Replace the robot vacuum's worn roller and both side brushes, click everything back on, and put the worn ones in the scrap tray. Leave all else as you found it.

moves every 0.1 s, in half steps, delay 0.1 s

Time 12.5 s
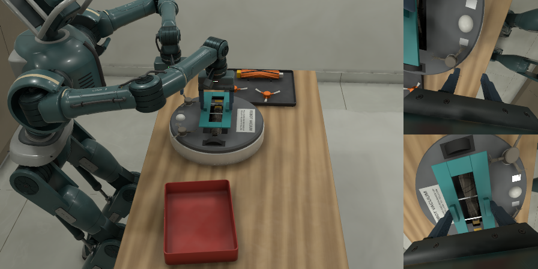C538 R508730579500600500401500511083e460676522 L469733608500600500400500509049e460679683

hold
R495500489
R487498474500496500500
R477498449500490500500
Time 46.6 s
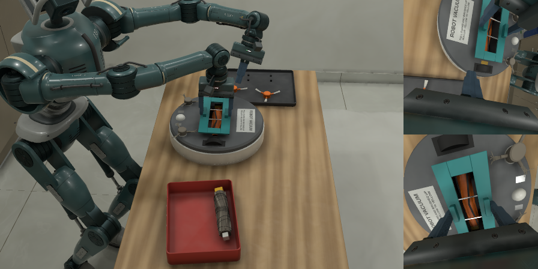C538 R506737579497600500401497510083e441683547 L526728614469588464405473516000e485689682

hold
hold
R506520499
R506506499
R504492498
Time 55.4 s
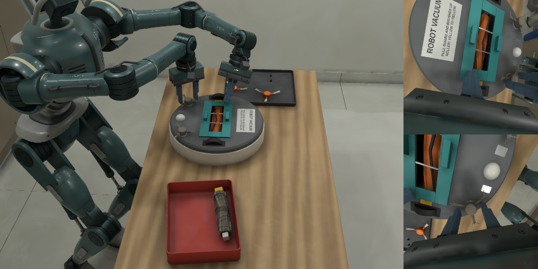C538 R483739603501600500408501460046e440681543 L515738600469587461405474516000e485694681

hold
R504502498500500500460
R504502498500500500460
R504504498502500500460
R504504500502500502466
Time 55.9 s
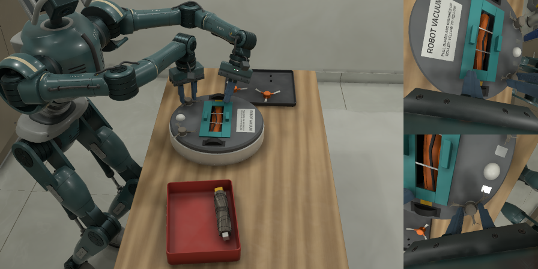C538 R483739603501600500408501460030e440681543 L515738600469587461405474516000e485694681

hold
R504502500500500500500
hold
R504498500
R504494500
R504488500
R504482500
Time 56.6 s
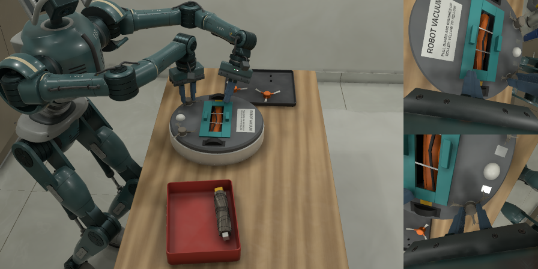C538 R483739603500600500408501460026e440681543 L515738600469587461405473516000e485694681

R504472500
R504462500
R502472498
R504480498
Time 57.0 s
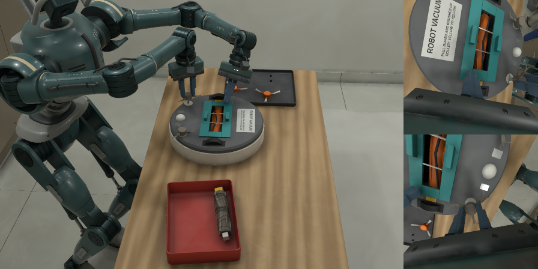C538 R483733603501600501408501460026e440678543 L515738600469587461405474516000e485694681

R504480498
R504486498
R504496498
hold
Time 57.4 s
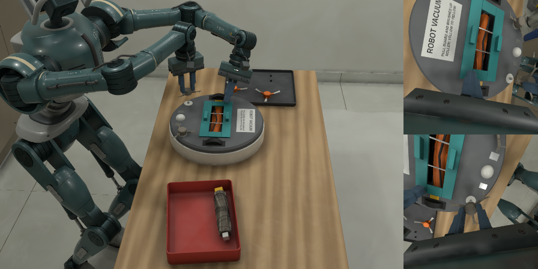C538 R483728603501600501408501460026e439676543 L515738600469587461405474516000e485694681

hold
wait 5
R505494490 L500538500506500503540
R507486477498500500500 L500534500506500503540
R508486449498500498500 L502524500504500500540
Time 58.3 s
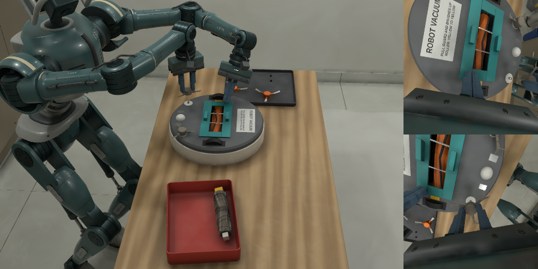C538 R483727602501600500408501460026e439676542 L514738600468587462405472516004e485694681

R511492419498500498500 L510508501504500498537
R513500401498500498500 L514478502
R509506394496500498500 L513448507502504496500
R505506394494500495500 L507436525503516492500
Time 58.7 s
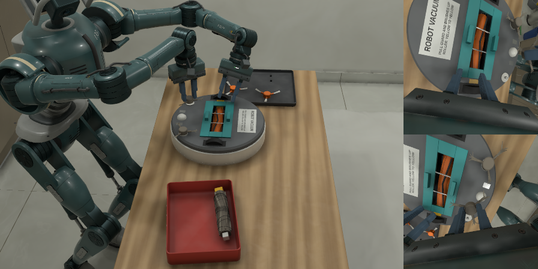C538 R485726584503600499408503460026e436674530 L515735601468588464405472516042e486693681

R503506394 L507452545505524487500
R506508392496500496500e463498432 L512484558508528483500
R508508392496500496500e461496437 L512506560508530483500
R507506394496500496500 L512516560508532483500
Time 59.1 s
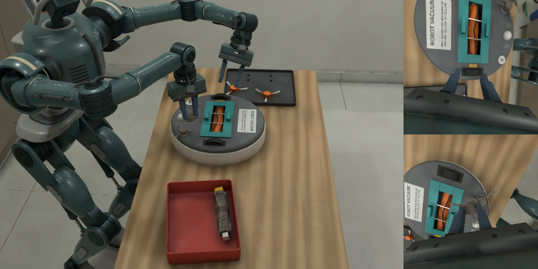C538 R486727560507600496409505460026e429674513 L517727611472592473407482532046e485688683

R507508394496500496500 L514520560508532483500
R505508394494500495500 L514520560508532483500
R506508392494500495500 L512520560510532483500
R505508394497500494500 L514520560510530483500
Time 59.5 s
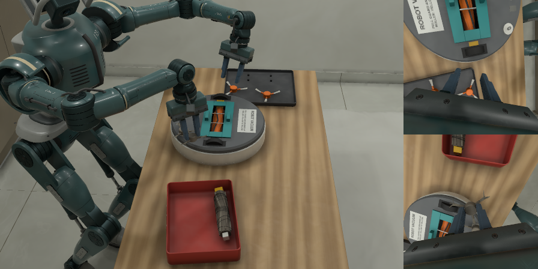C538 R487729536511599493409507460026e420675501 L520731624480597485416491553046e482688689

R507508394497502494500 L514520560508530483500e485496531
R508506392496502496500 L514522560508532483500e480498536
R508506392496500496500 L514522558508532483500e480502534
R505508394496500496500 L514532554508528483500e480506532
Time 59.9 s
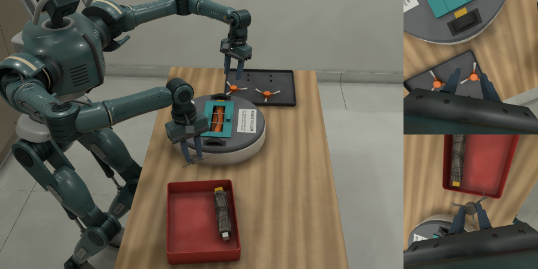C538 R489730512514599490409509460026e412677493 L523735638491599495430498571046e479688696

R505506394496500496500 L513538550508526485500
R507506394495500493500 L508538533505518490500
R507508394 L504532515502508496500
R507512398496500496500 L502520504
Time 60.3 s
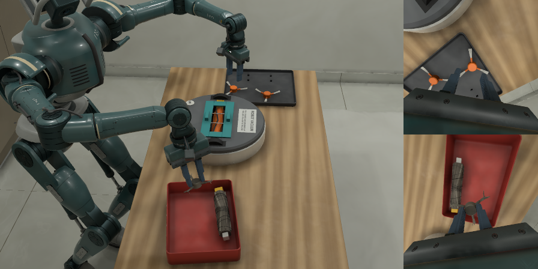C538 R490732489518598488409512459026e406679489 L525743646500600500442500582046e475689703

R506516406496500496500
R505526420496500496500
R505536434496500496500
R505548456
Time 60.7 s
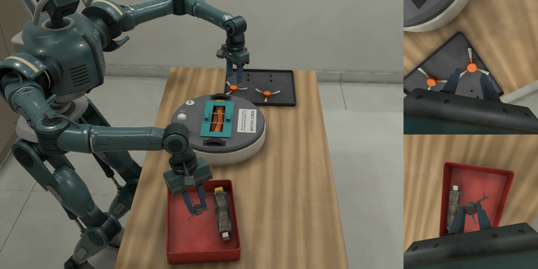C538 R490736469521597486410514459026e405683488 L525744647500600500443500582046e474690703

R503554476
R501556490
R500554498500500498500
R500548502
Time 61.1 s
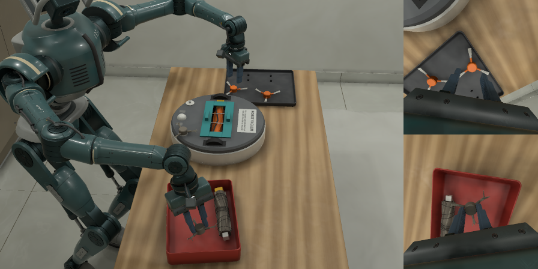C538 R491748464521596485410514459026e406688488 L525744647500600500443500582046e474690703

R500536502
R500518500
R500506500
hold
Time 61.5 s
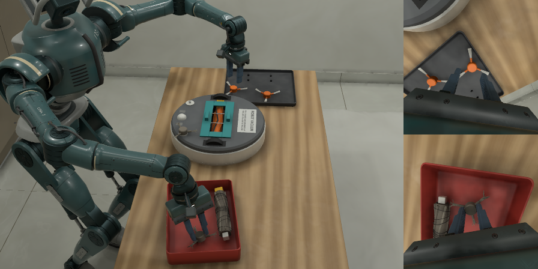C538 R491754464522596485410514459026e407692489 L525744646500600500443500582046e474690703

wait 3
R498496502
R496496502
hold
hold
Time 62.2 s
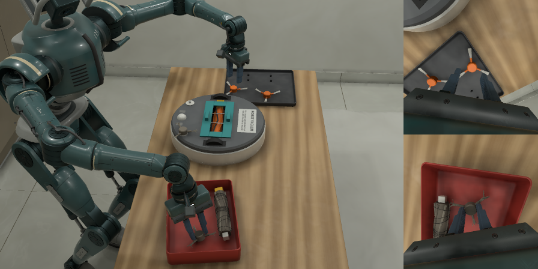C538 R490754464522596485410514459026e406692488 L525744646500600500443500582046e474690703

hold
L500504500500496500500
L498508500500492498500
L498514502500484498500
L498518504500474500500
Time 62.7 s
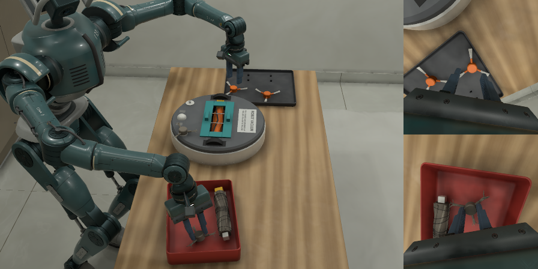C538 R490754464522596485410514459026e406692488 L525746646501600500439501579046e474690703

L498522504500470500500
L500524502500468500500
L500522502500472500500
L498520502500478500500
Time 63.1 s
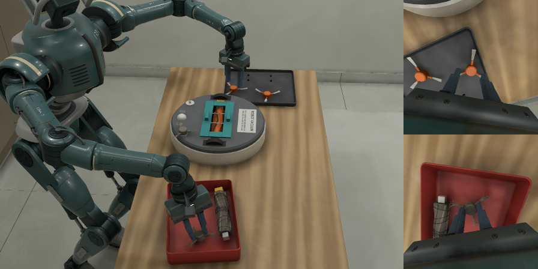C538 R490754464522596485410514459026e406692488 L525750647501600500423500563046e474692703

L498522502500486500500
L500522502
L500514500
L500506500
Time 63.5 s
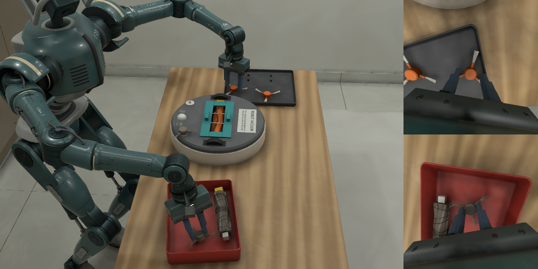C538 R490754464522596485410514459026e406692488 L525755647500600500417500557046e474693704

hold
hold
R500500500500500500520 L500506500500500500460
L500506500500500500460
L500506498500500498460
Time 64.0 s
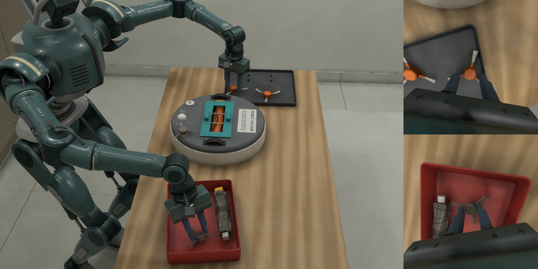C538 R490754464522596485410514459033e406692488 L524755647500600500417500556038e474693703

L502506498500502498465
hold
L500504500498500500500
R502492500 L500498500
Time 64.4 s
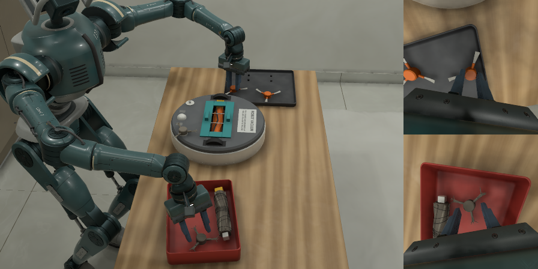C538 R490754464522596485410514459046e406692488 L524755647500600501418500557026e474693703

R502478500 L500484498
R499460506500498502500 L498460496
R496444516500496502500 L495434493500502500500
R494440538500488502500 L486422484500506500500
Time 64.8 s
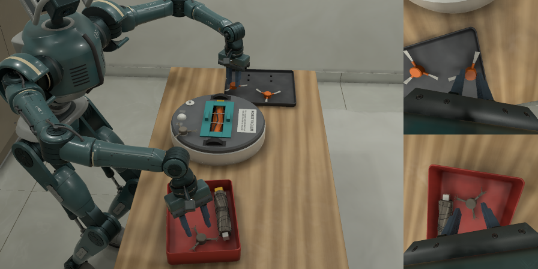C538 R490748465522596485410514458046e406690488 L524749647501600500418501557026e474692704

R491454567499478506500 L473422471500512500500
R488470589501472508500 L461432455500516500500e507476487
R487482599501470510500e498478500 L448446442500520502500e510476479
R485488603501468510500 L439462433500524502500
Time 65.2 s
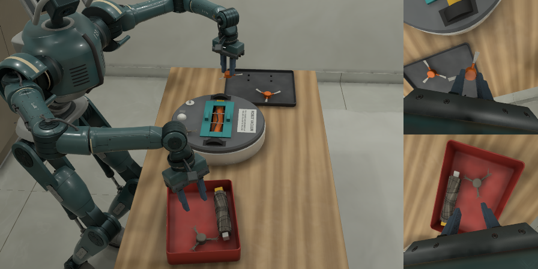C538 R488738481520597489418510443046e403684487 L517733639501600500424501564026e475687703

R487490603501468510500 L433476428500526500500
R487490605501468508500 L430482424500528500500
R487490605501468508500 L430484422500528502500
R487490605501466510500 L432484424500526502500
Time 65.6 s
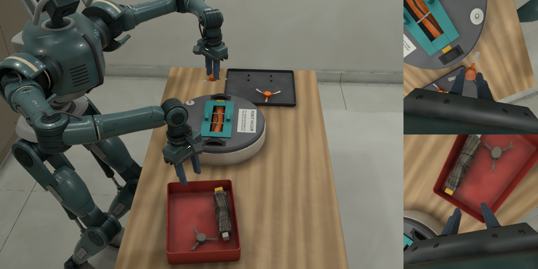C538 R486736504516599493434505425046e405681488 L502727623501600500438501579026e479685696

R487490603501466510500 L435486429500526500500
R487490603503468510500 L439494433500524500500e522488448
R485490603501468510500 L442506437498522502500e518490450
R485490605501468508500 L457518453498516502500e512500459
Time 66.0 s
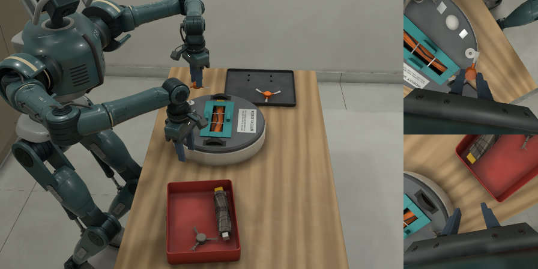C538 R483734527509600497454502411046e411679493 L488725608501600500454500589026e484683684

R487490605501468508500e540486541 L477524475500510500500e510512479
R487490599501468510500 L491520491e505512492
R488492595501470510500 L498512498e500504500
R490494577501476506500
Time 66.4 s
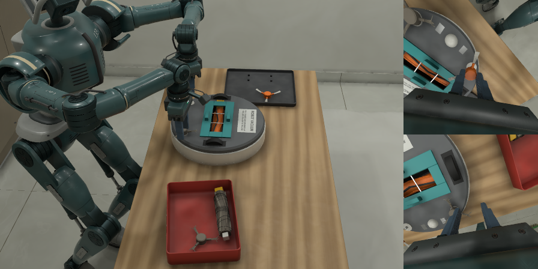C538 R480731550503600499478500403046e420676502 L483729603500600500460500592026e486684678

R492494551502484504500
R497492528502490502500
R499500512
hold
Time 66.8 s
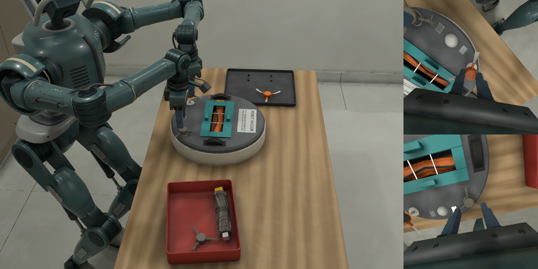C538 R479730560500600500489500401046e425677508 L483730603501600500460500592026e486684678

hold
hold
L500510502
L500520504
L499524506
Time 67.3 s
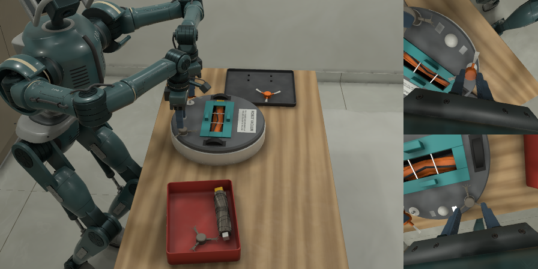C538 R479730560500600500489500401046e426677508 L483731603500600500460500592026e486684678

L500526504502500500500e502504504
L498524502
L498518500
L500514500
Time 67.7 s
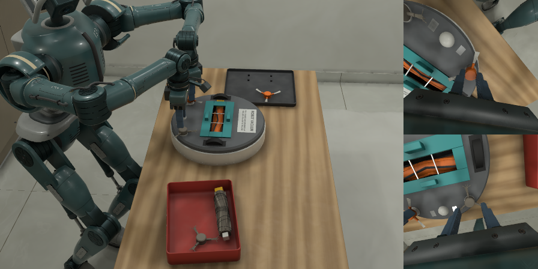C538 R479730560500600500489500401046e426675508 L483736604500600501460499592026e486685679

L500508500
hold
hold
L500516502
L500526502
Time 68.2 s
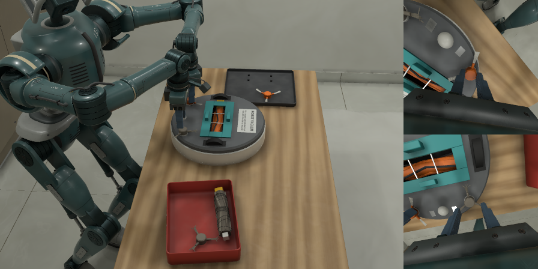C538 R479730560500600500489500401046e426675508 L483737604500600501460500592026e486686679

L500534502
L500540502
L500546502
L500546502502500504500
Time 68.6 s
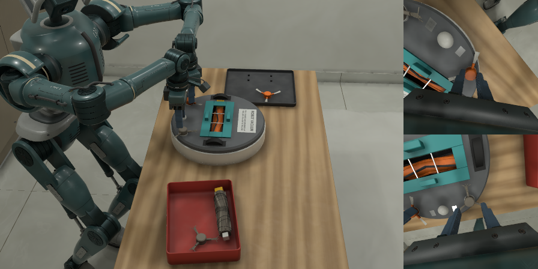C538 R478730560500600500489500401046e426675508 L483738604502600500460501592026e486687680

L500546502
L500542502
L500530502
L500516502
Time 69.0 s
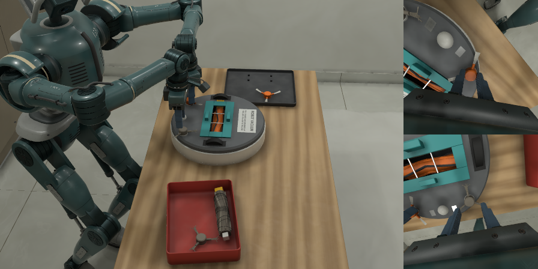C538 R478730560500600500489500401046e426676508 L483738604502600500460501592026e486687680

L500502502
L500492502
L500488500
hold
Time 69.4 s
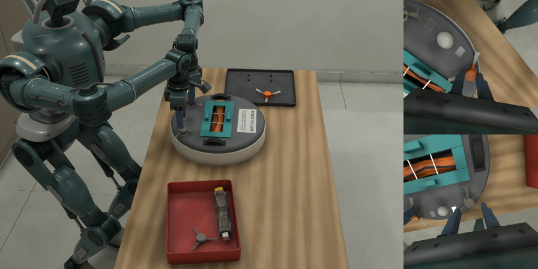C538 R479730560500600500489500401046e426676508 L483738604501600500460501592026e486687680

hold
hold
R500508500 L500494500
R502518502500502500500 L500500500
R504530502502504500500 L500508500
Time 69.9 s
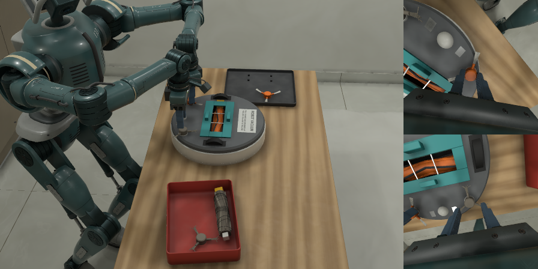C538 R479731560500600500489500401046e426676508 L483738604501600500460500592026e486687680

R504538502502504500500 L500516502
R504534500 L500522502
R502522500 L500528502
R502510500
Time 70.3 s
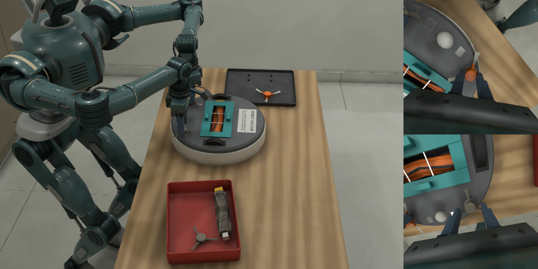C538 R479737561500600501486501401046e427679509 L483738604501600500460501592026e486687680

hold
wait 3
R504504498
hold
R504504498
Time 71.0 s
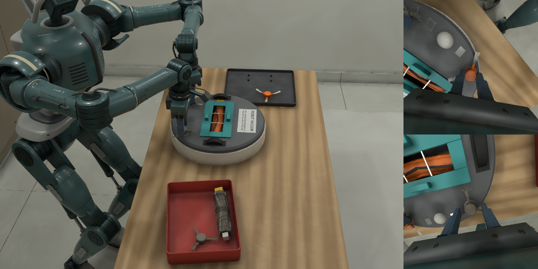C538 R479739561500600501486501401046e427680509 L483738604501600500460501592026e486687680

R504504498
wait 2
R502504498500500500460
R502504498500500500460
R502504500500500500460
hold
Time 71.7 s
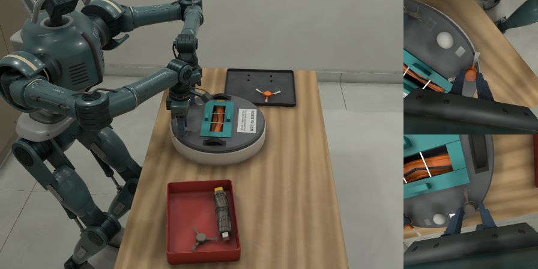C538 R479739560500600500486500401032e427680508 L483738604501600500460501592026e486687680

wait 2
R502502498
R502498498
R502492498
R502486498
R502480498
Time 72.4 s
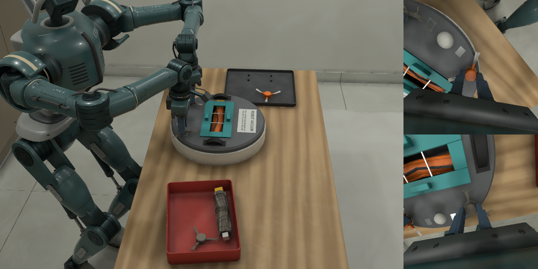C538 R479739561500600501487501401026e427680509 L483738604501600500460501592026e486687680

R502470498
R502460498
R502468498
R504476500
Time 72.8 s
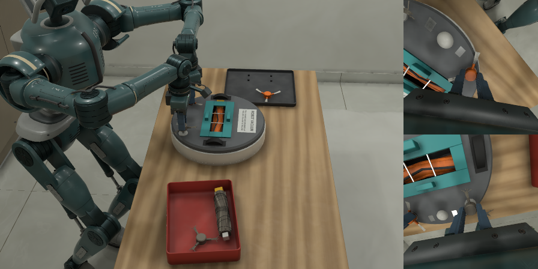C538 R479734561501600501486501401026e426678508 L483738604501600500460501592026e486687680

R504478500
R502486498
R502496498
hold
